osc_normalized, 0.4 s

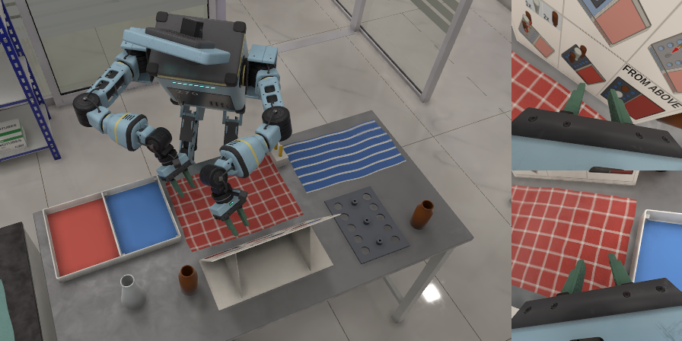R 570 57 933, 32 48 -82, 84 -55 0, 43. L 713 277 966, 32 47 -82, 84 -55 1, 42. Base. Camera 1555 408 2361, -61 -7 -79, -15 99 4

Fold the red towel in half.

[0.000, 0.000, 0.000, 0.000, 0.000, 0.000, 0.22, 0.000, 0.000, 0.000, 0.000, 0.000, 0.000, 0.24, -0.083, 0.402, -0.269]
